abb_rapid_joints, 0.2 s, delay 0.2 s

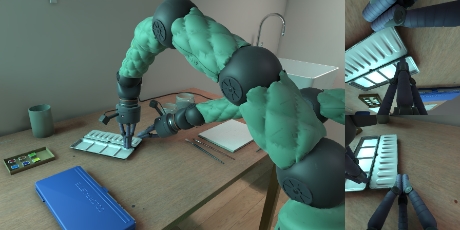R joints -46 82 26 23 55 17 72, 537 547 22, 26 83 -50, 90 -2 43, 2. L joints 39 28 13 74 -25 58 -41, 450 582 26, -12 3 -99, -27 -96 0, 2. Torso joints 67. Camera -318 418 473, 92 1 -39, 3 -100 4
T_ROB_R: MoveAbsJ [-46.2,81.9,26.0,22.8,54.6,16.7,71.9], vmax, fine, tool0;
T_ROB_R: g_MoveTo 2.0;
T_ROB_L: MoveAbsJ [38.5,28.3,12.9,74.3,-25.3,58.2,-40.7], vmax, fine, tool0;
T_ROB_L: g_MoveTo 2.0;
Set_torso [66.8];

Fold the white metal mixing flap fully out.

T_ROB_R: MoveAbsJ [-46.4,81.3,27.0,22.6,55.2,16.5,71.4], vmax, fine, tool0;
T_ROB_R: g_MoveTo 0.0;
T_ROB_L: MoveAbsJ [37.9,29.3,12.6,73.3,-25.3,58.8,-40.3], vmax, fine, tool0;
T_ROB_L: g_MoveTo 0.0;
